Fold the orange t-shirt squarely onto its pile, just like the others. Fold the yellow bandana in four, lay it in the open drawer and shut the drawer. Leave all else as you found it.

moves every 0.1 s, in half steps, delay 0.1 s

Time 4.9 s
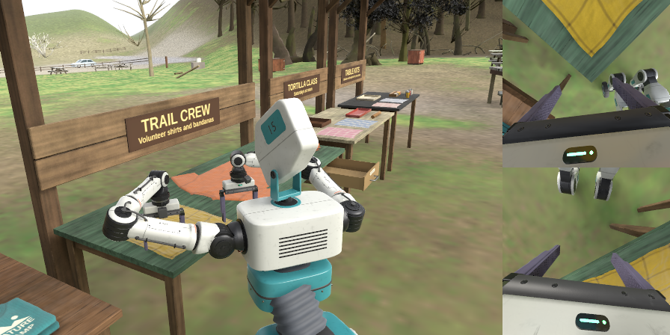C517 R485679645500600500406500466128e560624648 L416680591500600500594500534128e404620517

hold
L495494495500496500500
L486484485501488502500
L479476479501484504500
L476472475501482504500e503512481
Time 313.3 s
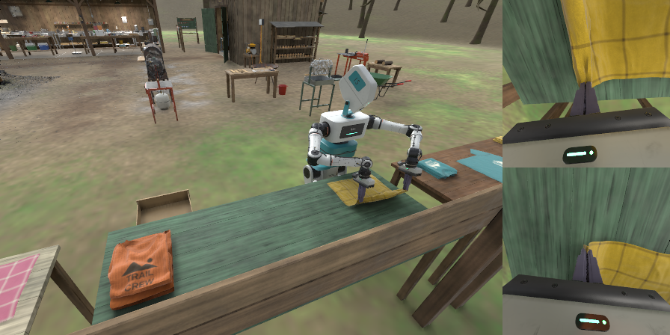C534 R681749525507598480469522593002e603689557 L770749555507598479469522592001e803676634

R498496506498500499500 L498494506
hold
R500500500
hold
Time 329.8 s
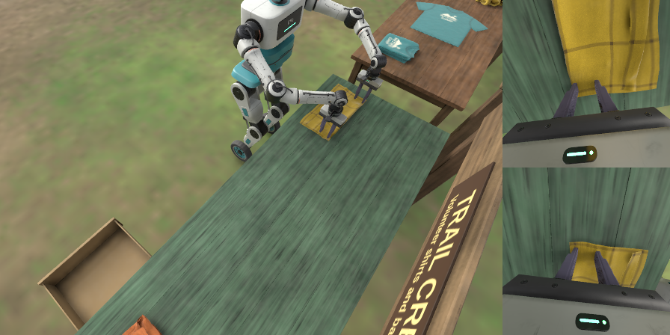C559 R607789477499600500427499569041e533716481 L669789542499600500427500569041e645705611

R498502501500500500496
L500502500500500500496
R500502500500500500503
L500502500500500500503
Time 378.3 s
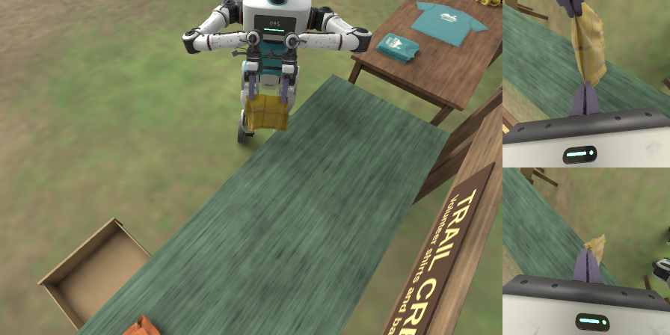C559 R497732488493589456516545588003e433690541 L535732482492589455515546588003e616674512

B485501425
B486501429
B486501432
B487500436
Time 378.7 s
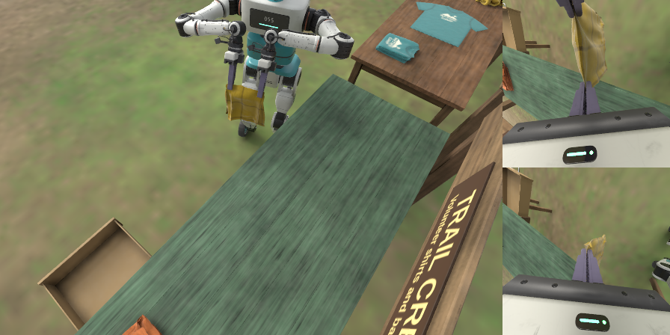C559 R474732507483589458535545582003e423691572 L509732492482589458534546582003e595674504

B488500441
B489501446
B490501451
L504500498 B491500456
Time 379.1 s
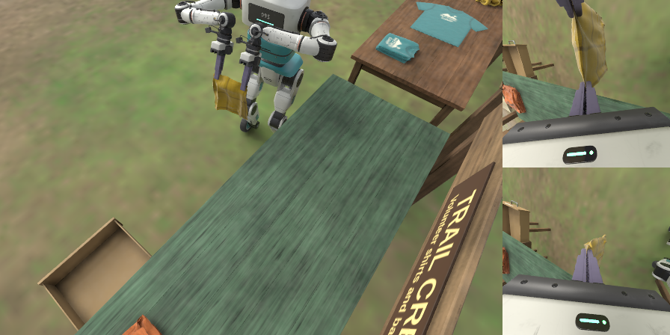C559 R459732524476589462549545575003e420690598 L491732503475589462548546575003e577674500

B492500462
R499500498 B494500469
B495500475
L501500497 B496500481
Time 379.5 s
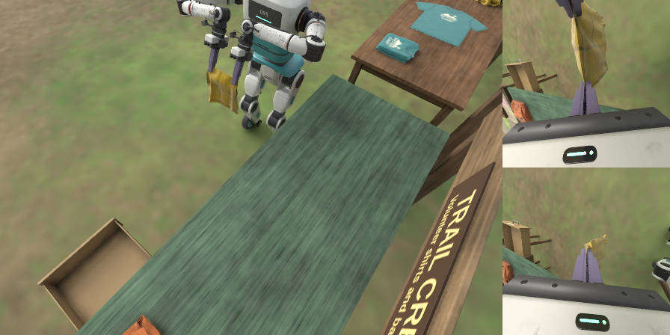C559 R451732535472589465556545570003e420690612 L482732511471589464555546570003e567674500

R500500500 B497500488
R502500499 L502500499
B502500499
B507500500
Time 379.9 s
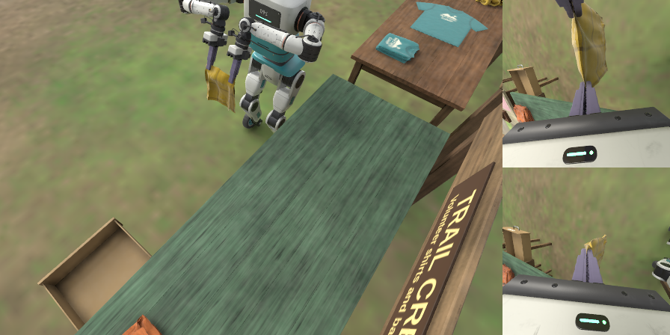C559 R450732538471589465557545568003e421690615 L480732513471589465557546568003e565674500

R497500499500500500500 L499500498 B513500500
B518500500
B523500500
B528500500
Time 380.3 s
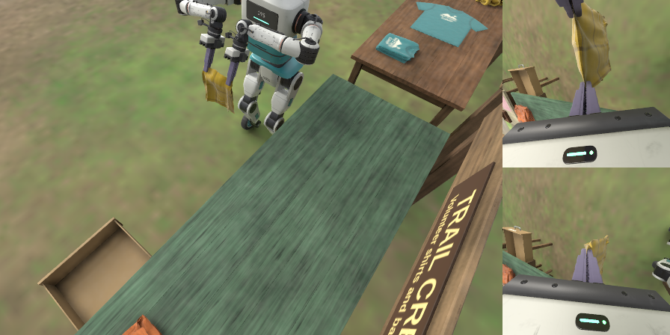C559 R445732532471589465557545568003e416690609 L475732507471589465557546568003e560674494

B533500500
B538500500
B542500500
B547500500
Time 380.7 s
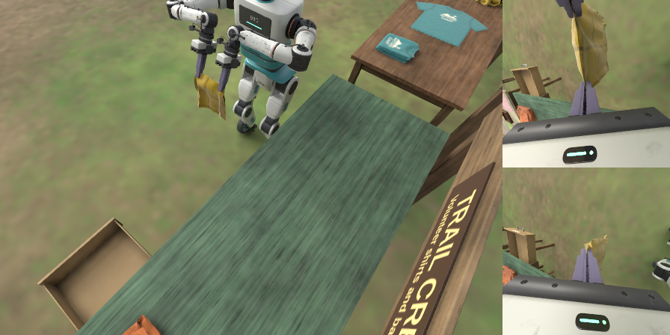C559 R435732519471589465557545569003e405690597 L464732494471589465557546568003e550674481

B551500500
B554500500
B558500500
B561500500
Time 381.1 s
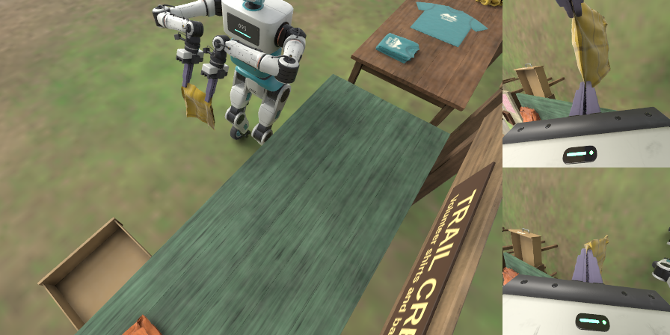C559 R419732501471589465557545568003e390690578 L449731476471589465557546568003e534674463

B564500500
B566500500
B568500500
B570500500
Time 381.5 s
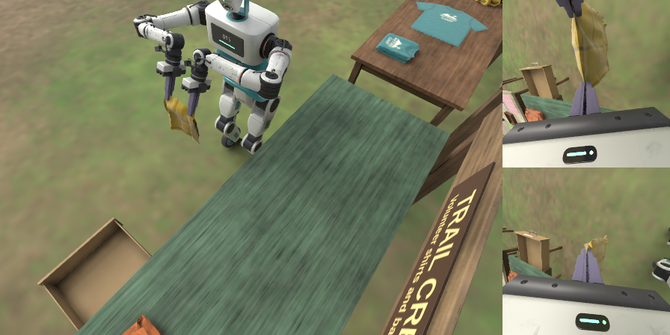C559 R400732478471589465557545569003e371690555 L430732453471589465557546568003e515674440

B571500500
B572500501
B572500501
B572500500
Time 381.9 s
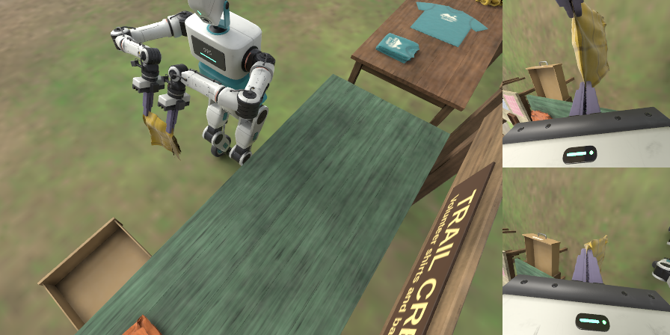C559 R380732453472589465557545569003e350690531 L410732428471589465557546569003e495674415

B572500500
B571500500
B570500500
B568500500
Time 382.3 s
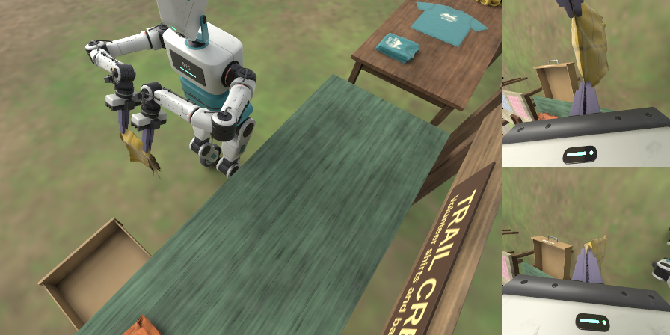C559 R359732428472589465557545569003e330690506 L389732404471589465557546569003e475674391

B566500500
B563500500
B561500500
B558500500
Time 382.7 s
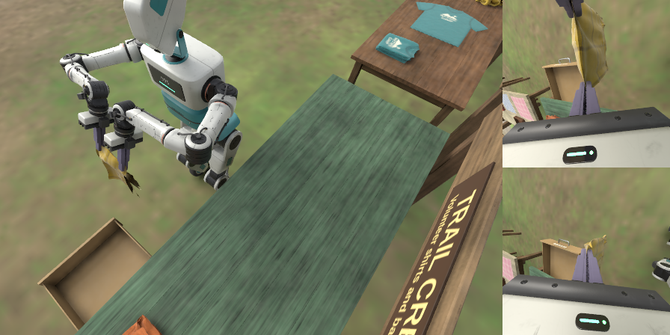C559 R341732406472589465557545569003e312690484 L371732382471589465557546569003e456674369

B554500500
B550500500
B546500500
B542500500
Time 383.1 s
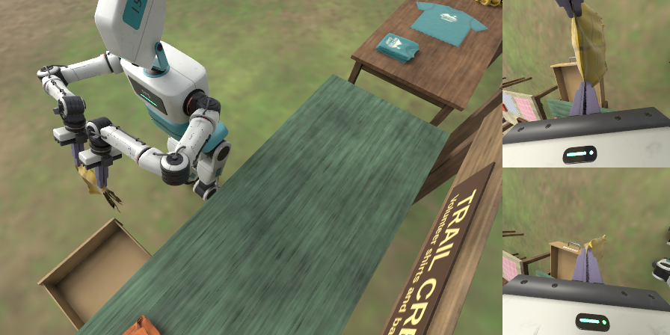C559 R327732389472589465557545569003e297690467 L356732364471589465557546569003e442674351

B538500500
B533500500
B527500500
B522500500
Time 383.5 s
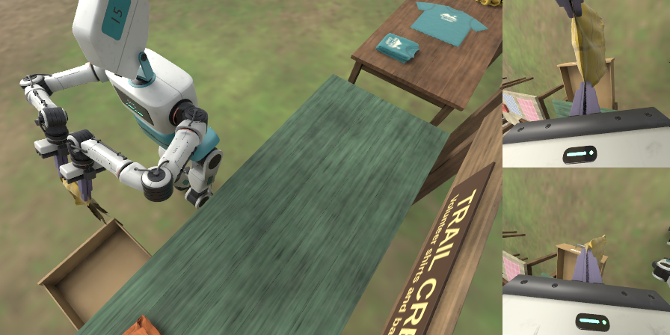C559 R317732377472589465557545569003e288690455 L347732353471589465557546569003e432674340

B517500500
B512500500
B507500500
B505500502
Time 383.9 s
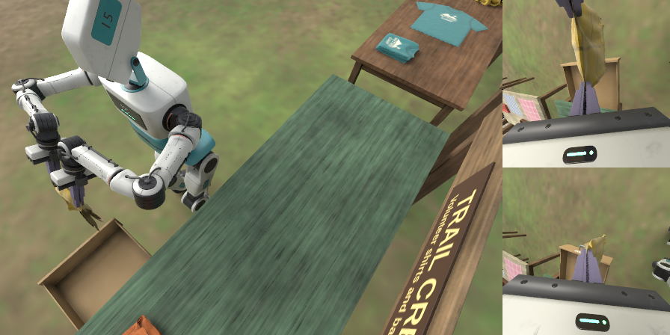C559 R313732373472589465557545569003e284690451 L343732348471589465557546569003e429674335

B512501510
B525501520
L499504494 B539501530
R498504496 L499504494 B550501537
